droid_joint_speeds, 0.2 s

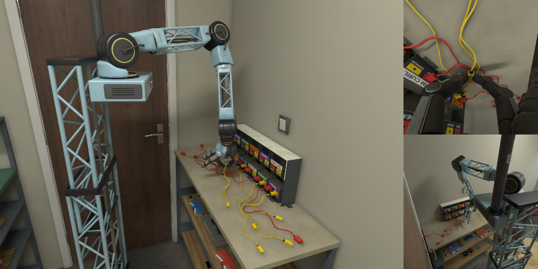R joints -31 78 -24 113 -59 -47 -80, 566 165 99, 10 36 -93, -96 27 0, 7, tips 0 -17 175, 30 126 156, 0 13 176, -30 127 155. Torso joints 954. Base. Camera 285 -1076 737, 11 94 -34, 99 -11 2

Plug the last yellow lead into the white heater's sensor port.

[0.12, -0.08, 0.11, 0.07, 0.51, 0.17, 0.43, 1.00, 0.000, 0.000, 0.000, 0.000, 0.000, 0.000, 0.000, 0.000, 0.000, 0.000, 0.000, 0.000, -0.001, 0.000, 0.000, 0.00]
